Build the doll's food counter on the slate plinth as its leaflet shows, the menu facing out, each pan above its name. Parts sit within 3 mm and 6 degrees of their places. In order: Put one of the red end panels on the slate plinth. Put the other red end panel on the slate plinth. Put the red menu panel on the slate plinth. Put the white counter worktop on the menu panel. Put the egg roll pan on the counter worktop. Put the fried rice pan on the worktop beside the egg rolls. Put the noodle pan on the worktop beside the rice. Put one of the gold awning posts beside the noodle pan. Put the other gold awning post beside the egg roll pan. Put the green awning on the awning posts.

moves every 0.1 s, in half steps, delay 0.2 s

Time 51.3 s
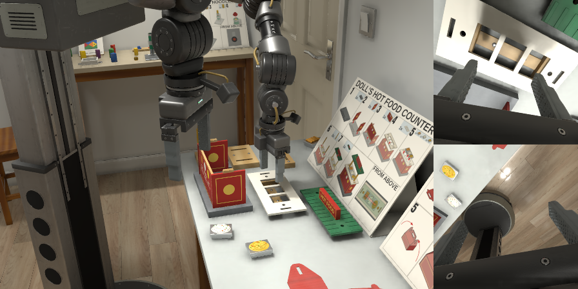C525 R488592433500600500461500408110e444502398 L535654533499600501535501406074e534541577

L504514500500518500500
hold
hold
L499520502499500497500e492522503
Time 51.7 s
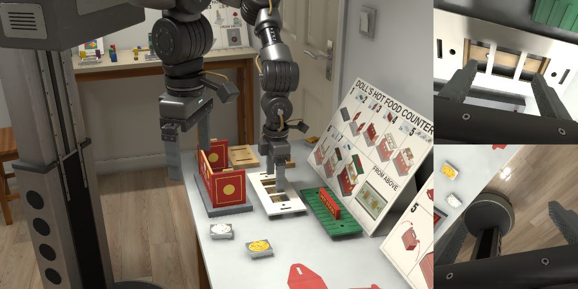C525 R488592433500600500461500408110e444502398 L537658533499600501518501402074e532545575

L499540502e482540505
L499546502
L500538500
L500522500
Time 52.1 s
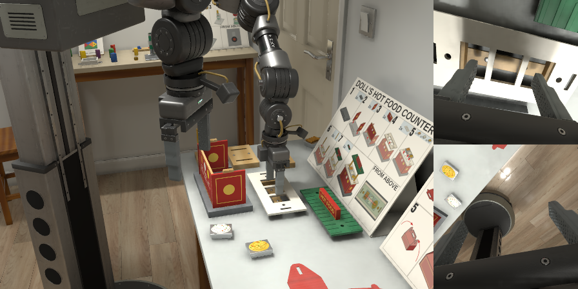C525 R488592433500600500461500408110e444502398 L537665533500600500518500402074e529551575

hold
hold
L500500500498500499460
L500500500500500500460
